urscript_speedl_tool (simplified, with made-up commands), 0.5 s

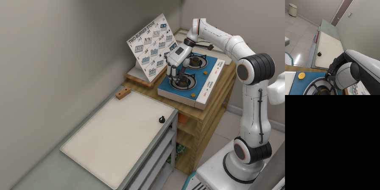R 137 781 893, -1 100 0, -86 -1 -50, 6, tips 21 52 176, 34 79 177, 9 81 177, -15 61 79, -31 59 72. Base. Camera 942, -6 71 70, 100 8 0

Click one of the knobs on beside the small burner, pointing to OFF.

speedl(in_tool([0.008, -0.271, -0.004, 0.00, 0.00, 0.84]), a=5)
rq_move(255)
set_thumb([-0.003, -0.013, 0.009])
set_index([0.000, 0.007, 0.003])
set_middle([0.001, 0.009, 0.004])
set_ring([0.000, 0.000, 0.000])
set_little([0.000, 0.000, 0.000])
set_base([0.000, 0.000, 0.000])
